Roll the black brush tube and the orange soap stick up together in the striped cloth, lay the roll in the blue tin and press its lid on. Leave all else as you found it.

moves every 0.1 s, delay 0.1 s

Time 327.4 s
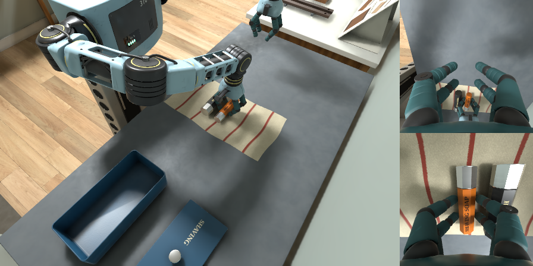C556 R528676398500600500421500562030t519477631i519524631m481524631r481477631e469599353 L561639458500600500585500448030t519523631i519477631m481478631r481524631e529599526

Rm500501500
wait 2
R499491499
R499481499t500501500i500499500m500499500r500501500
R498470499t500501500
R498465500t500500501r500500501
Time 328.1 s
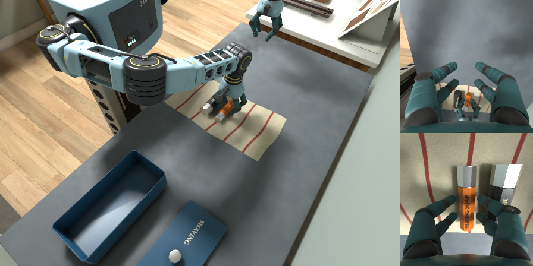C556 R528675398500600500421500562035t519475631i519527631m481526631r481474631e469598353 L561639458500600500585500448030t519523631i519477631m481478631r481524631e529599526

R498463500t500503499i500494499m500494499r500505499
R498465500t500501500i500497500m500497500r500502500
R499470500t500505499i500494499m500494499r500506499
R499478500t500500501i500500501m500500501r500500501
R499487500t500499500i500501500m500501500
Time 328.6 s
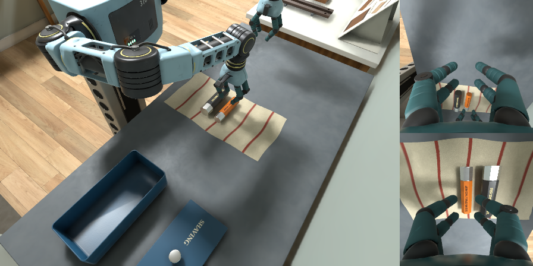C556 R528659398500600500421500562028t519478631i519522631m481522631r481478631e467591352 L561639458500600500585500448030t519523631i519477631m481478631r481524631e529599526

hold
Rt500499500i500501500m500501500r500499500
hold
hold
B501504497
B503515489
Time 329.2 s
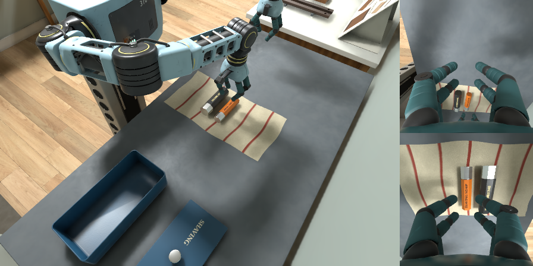C556 R528656398500600500421500562030t519477631i519523631m481523631r481477631e467590352 L561639458500600500585500448030t519523631i519477631m481478631r481524631e529599526

B506529478
L502501503500500500500 B509539471
B510542469
B509537472
B506526480
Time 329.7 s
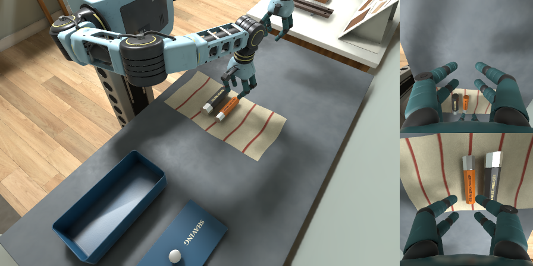C556 R535656402500600500426500568030t519477631i519523631m481523631r481477631e471590360 L573639458500600500581500441030t519523631i519477631m481478631r481524631e545599528

hold
hold
hold
hold
hold
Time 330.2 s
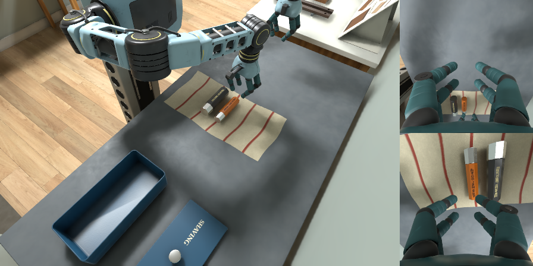C556 R537655402500600500429500570030t519477631i519523631m481523631r481477631e472590363 L577639457500600500579500438030t519523631i519477631m481478631r481524631e553598529

hold
hold
hold
hold
hold
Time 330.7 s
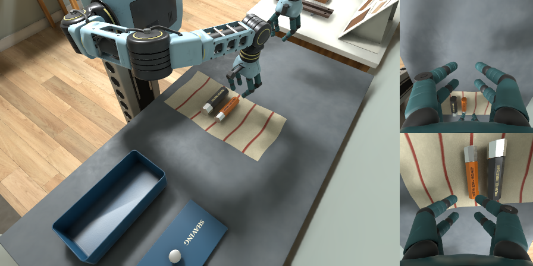C556 R538656402500600500429500570030t519477631i519523631m481523631r481477631e472590364 L577639458500600500579500439030t519523631i519477631m481478631r481524631e553599529

hold
R492501500 L490503496
R483503500500499500500 L478507490
R472505499 L462513482500501500500
R463507499500498500500 L451518477
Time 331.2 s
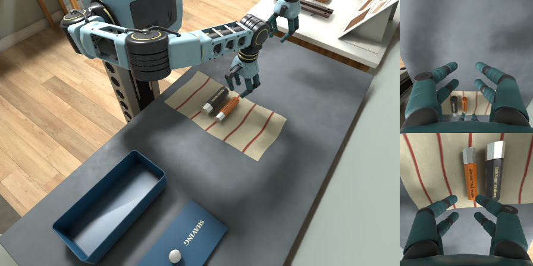C556 R536656402500600500429500570030t519477631i519523631m481523631r481477631e471590362 L575640457500600500579500439030t519523631i519477631m481478631r481524631e553599529

R455509500500498500500 L443522473500501500500
R448510500500497500500 L438525471
R444511500500497501500 L436526470500501500500
R443512500500497501500 L435526470e512501462
R444512501500497501500 L435525470499501501500
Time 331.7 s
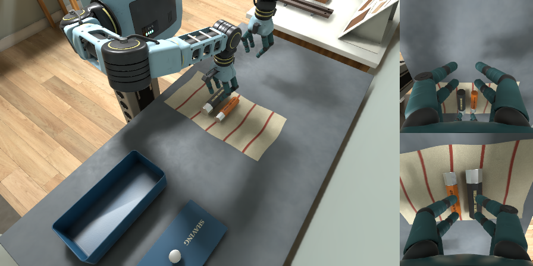C556 R517660402501600499426501567030t519477631i519523631m481523631r481477631e460588353 L551650445501600501578500438030t519523631i519477631m481478631r481524631e556600521

R446512502500497501500 L435525470499501501500
R451512505 L436525471
R458512508501498502500 L437525474499501501500
R465512513e495499497 L443523483499501501500
R469512516e501500500 L450521494
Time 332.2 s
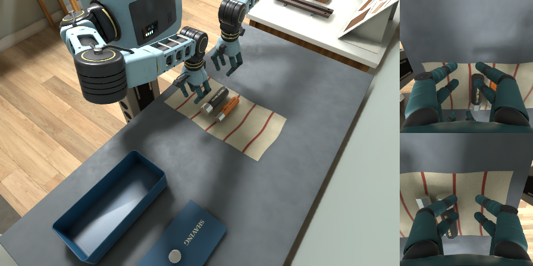C556 R495665404501600500424501565030t519477631i519523631m481523631r481477631e450589346 L524661433501600501577500437030t519523631i519477631m481478631r481523631e560602499

R472512520 L456519507
R475511521 L461518515
R480510519500500500500 L467515518
R485507515 L475512516
R491504509 L485507510
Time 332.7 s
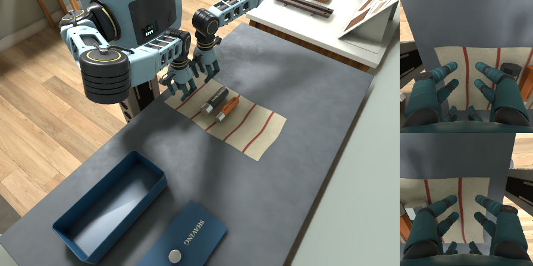C556 R483671411500600500423500564030t519477631i519523631m481523631r481477631e452590347 L505670435501600500577499436030t519523631i519477631m481478631r481523631e559607486

L493503505
hold
hold
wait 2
R497506501500499500500 L496504503500497500500
R496511503500497500500 L494508505500493500500
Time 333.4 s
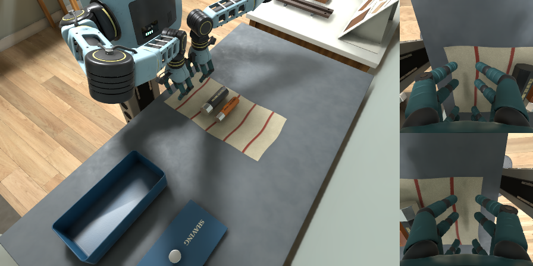C556 R481672414500600500423500564030t519477631i519523631m481523631r481477631e454590348 L501672437500600500577500436030t519523631i519477631m481478631r481523631e559608485

R495514503 L492511505500492500500
R496513503500498500500 L493512505500492500500
R497512501 L495513503
R499510501 L498512502
R499506501 L499509501
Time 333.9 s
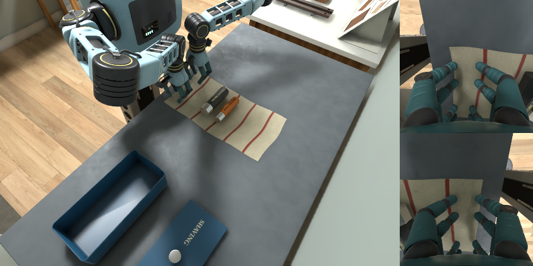C556 R480677414500600500421500562030t519477631i519523631m481523631r481477631e456593348 L499676439500600500583500444030t519523631i519477631m481478631r481523631e559612484

hold
hold
hold
Rt500505500i500495500m500496500r500505500 Lt500495500i500504500m500504500r500495500
hold
Rt500505500m500496500r500505500 Lt500495500r500495500
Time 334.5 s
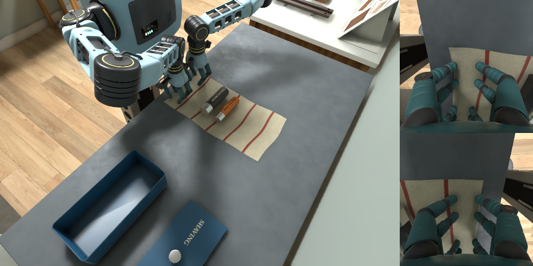C556 R480678414500600500421500562028t519478631i519522631m481522631r481478631e456594348 L498678439501600500583499444029t519523631i519477631m481478631r481523631e559613484

Rt500505500i500496500m500496500r500505500 Lt500495500i500504500m500504500r500495500
Rt500505500i500496500m500496500r500505500 Lt500495500m500504500r500495500
Rt500505500i500496500m500496500 Lt500495500i500504500r500495500
Rt500504500i500496500m500496500r500504500 Lt500495500m500504500r500496500
R499502500t500504500i500496500m500496500r500504500 Lt500495500i500504500r500496500
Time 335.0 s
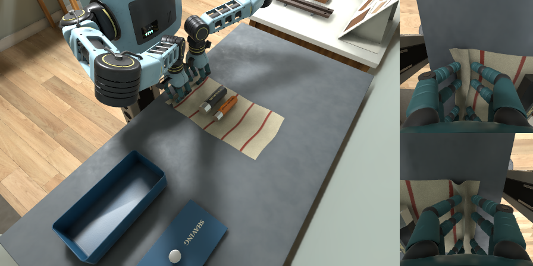C556 R480678414500600500421500562013t519486631i519516631m481516631r481485631e456594348 L499678439501600500583499444015t519514631i519483630m481484630r481515631e559613484

Rt500504500i500496500m500496500r500504500 Lt500496500m500504500r500496500
Rt500504501i500496501m500496501r500504501 Lt500496501i500503501r500496501
Rt500504501r500504501 Lt500496501i500503501m500503501r500496501
Rt500504500i500496500m500496500r500504500 Lt500497500i500504500m500504500r500495500
R499503500t500506500i500495500m500495500r500505500 Lt500500499i500506499m500505500r500494499
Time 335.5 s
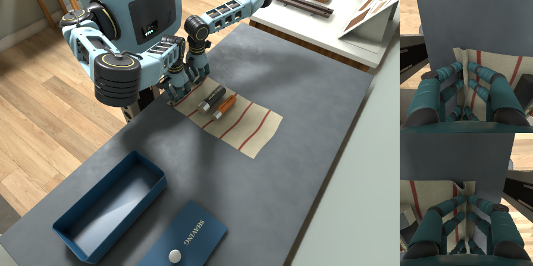C556 R480678414500600500421500562002t519492631i519510631m481511631r481490631e456594348 L499678439501600500583499444007t519509632i519486631m481487631r481511632e559612484

Rt500506500i500495500m500495500r500506500 Li500507499m500506499r500493499
Rt500501500i500497500m500495500 Lt500497499i500503499m500503499r500497499
Ri500499499m500494499 Lt500490497i500511496m500511495r500488495
Rt500504498i500496498m500496498r500505498 Lt500484493i500519490m500520490r500479489
Rt500511495i500487494m500488494r500514493 Lt500481491i500524487m500525486r500474485
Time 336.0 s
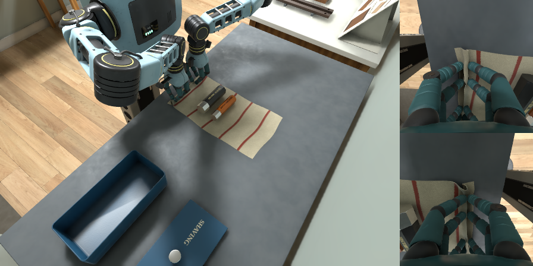C556 R480678415500600500421500562000t518493632i519509632m481508632r481492633e456594348 L498678439500600499583500444006t519510632i519487631m481488632r481510632e559612484

Rt500516492i500479489m500479489r500522488 Lr500475486
Rt500519490i500473485m500474485r500527484 Lt500484492
Lm500521488
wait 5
R500499499 L501498500
R501492498 L502490499
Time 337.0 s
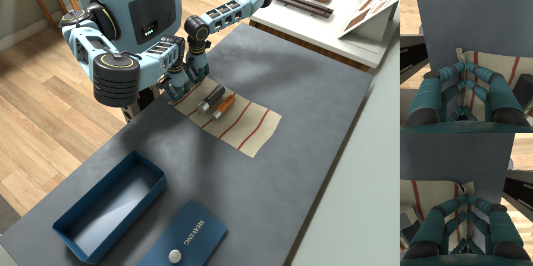C556 R480678414500600500421500562000t518495632i519509632m481508632r481493632e456594348 L498678439500600500583500444000t518506630i519490630m481492630r481507631e559613484

R503485497 L503483498
R503480497 L503479498
R502483498 L502483498
L502490499
hold
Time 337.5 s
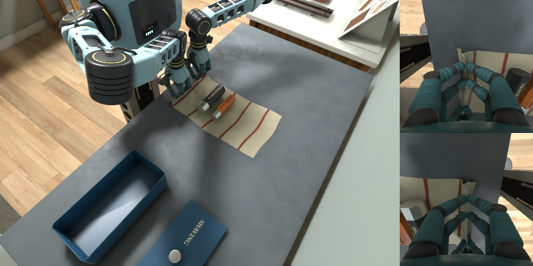C556 R481672413500600500421500562000t518495632i519509632m481508632r481493632e454591347 L500672438500600500583500444000t518506630i519490630m481492630r481507631e559609485

R500499500
hold
hold
R502492497 L503493497500502500500e500492500
R507484493500501500500 L509485492500505500500
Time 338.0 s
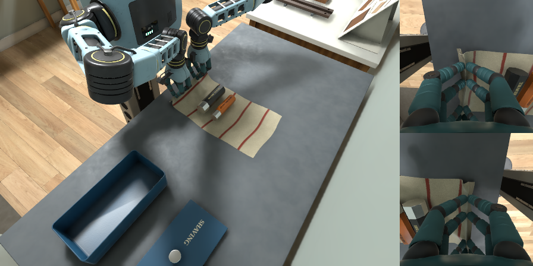C556 R481671413500600500421500562000t518495632i519509632m481508632r481493632e453590347 L500671438500600500583500444000t518506630i519490630m481492630r481507631e559609485

R514477487500502500500e487487496 L516477486500508500500
R519474482500503500500 L521474482500508500500
R525476478 L526476479500506500500
R528480476 L530480476
R531486474 L532486474
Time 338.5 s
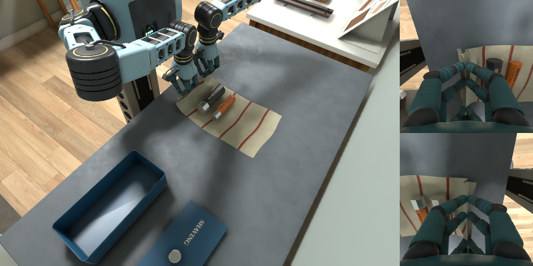C556 R489661406500600501423500564000t518495632i519509632m481508632r481493632e448586345 L509661430500600500577500436000t518506630i519490630m481492630r481507631e559603487

R531492473 L533492473
R530499474 L531498475
R528504475499500499500 L529504476
R527509476 L528509477
R527513477 L528513478
